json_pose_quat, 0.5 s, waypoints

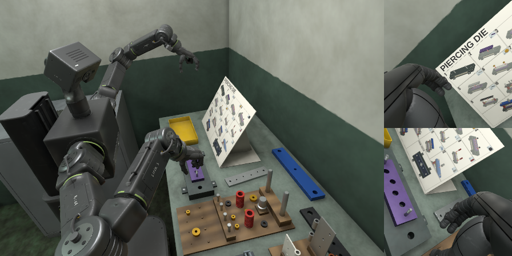R 396 -190 160, 1 0 -100, 87 49 1, 30, tips 13 17 105, 20 58 106, 5 60 105, -9 34 56, -18 33 50. L 500 328 334, 0 0 -100, -100 0 0, 65, tips 13 0 104, 20 -78 105, 5 -78 105, -8 -34 56, -18 -33 50. Base. Camera 336 -745 680, 11 83 -54, 98 -19 -9
{"right": {"position": [0.396, -0.190, 0.160], "rotation": [0.003, 0.504, 0.864, 0.002], "gripper": 0.030, "thumb": [0.013, 0.017, 0.105], "index": [0.020, 0.058, 0.106], "middle": [0.005, 0.060, 0.105], "ring": [-0.009, 0.034, 0.056], "little": [-0.018, 0.033, 0.050]}, "left": {"position": [0.500, 0.328, 0.334], "rotation": [0.001, 0.706, -0.708, 0.000], "gripper": 0.065, "thumb": [0.013, 0.000, 0.104], "index": [0.020, -0.078, 0.105], "middle": [0.005, -0.078, 0.105], "ring": [-0.008, -0.034, 0.056], "little": [-0.018, -0.033, 0.050]}, "base": [0.000, 0.000, 0.000]}

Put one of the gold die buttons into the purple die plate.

{"right": {"position": [0.371, -0.230, 0.113], "rotation": [0.002, 0.399, 0.917, -0.001], "gripper": 0.019, "thumb": [0.013, 0.022, 0.105], "index": [0.021, 0.056, 0.106], "middle": [0.005, 0.056, 0.105], "ring": [-0.009, 0.034, 0.055]}, "left": {"position": [0.500, 0.328, 0.335], "rotation": [0.001, 0.706, -0.708, -0.001], "index": [0.020, -0.079, 0.105], "ring": [-0.009, -0.034, 0.055], "little": [-0.017, -0.033, 0.049]}}
